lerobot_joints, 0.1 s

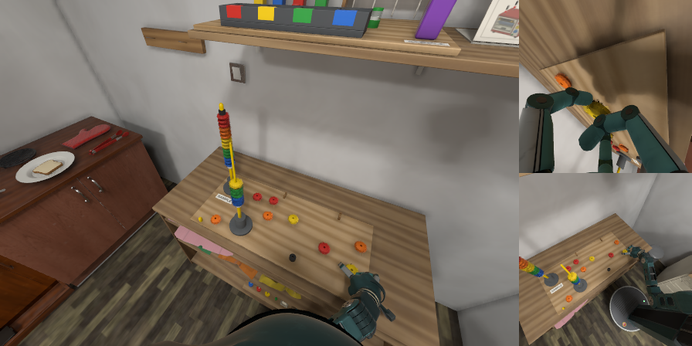R joints 38 -6 103 14 -35 -156, 461 -190 54, 60 13 -79, -50 83 -24, 48, tips 0 -30 142, -19 -11 99, -39 23 154. Torso joints 713. Base. Head 23 45. Camera 105 32 831, 65 28 -70, 40 -92 0
{"j1.pos": 37.8, "j2.pos": -6.0, "j3.pos": 102.8, "j4.pos": 13.9, "j5.pos": -34.8, "j6.pos": -156.5, "grip.pos": 32, "thumb_x.pos": 0.0, "thumb_y.pos": -29.6, "thumb_z.pos": 141.5, "index_x.pos": -18.6, "index_y.pos": -10.8, "index_z.pos": 99.2, "middle_x.pos": -39.2, "middle_y.pos": 22.6, "middle_z.pos": 153.6, "t1.pos": 712.7, "forward.pos": 0.0, "left.pos": 0.0, "turn_left.pos": 0.0, "pan.pos": 23.4, "tilt.pos": 44.7}

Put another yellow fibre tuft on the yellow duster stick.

{"j1.pos": 34.4, "j2.pos": -5.8, "j3.pos": 112.4, "j4.pos": 14.9, "j5.pos": -46.1, "j6.pos": -157.7, "grip.pos": 22, "thumb_x.pos": 0.0, "thumb_y.pos": -25.3, "thumb_z.pos": 139.7, "index_x.pos": -18.3, "index_y.pos": -11.1, "index_z.pos": 99.2, "middle_x.pos": -32.0, "middle_y.pos": 18.5, "middle_z.pos": 152.7, "t1.pos": 712.7, "forward.pos": 0.0, "left.pos": 0.0, "turn_left.pos": 0.0, "pan.pos": 23.4, "tilt.pos": 44.7}
